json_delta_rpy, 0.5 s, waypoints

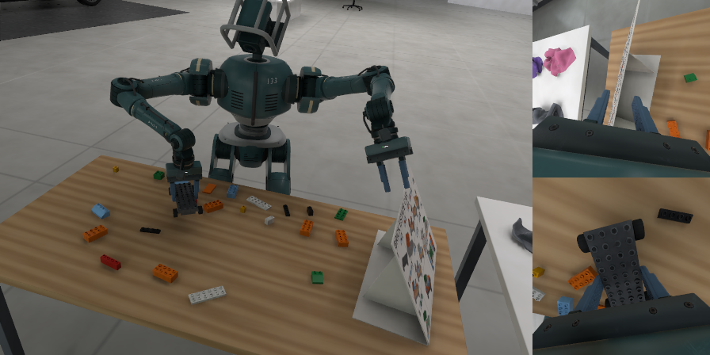R 459 -210 77, -1 0 -100, 30 -95 -1, 63. L 681 394 300, 54 27 -80, -34 -80 -50, 40. Base. Camera 1586 11 828, -86 4 -50, 0 100 7

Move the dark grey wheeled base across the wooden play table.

{"right": {"position": {"x": 58.5, "y": 125.1, "z": -4.3}, "rotation": {"roll": 0.2, "pitch": 0.3, "yaw": -23.9}, "grip": 0.49}, "left": {"position": {"x": 0.0, "y": -0.3, "z": 1.2}, "rotation": {"roll": 0.1, "pitch": 0.0, "yaw": 0.0}}}
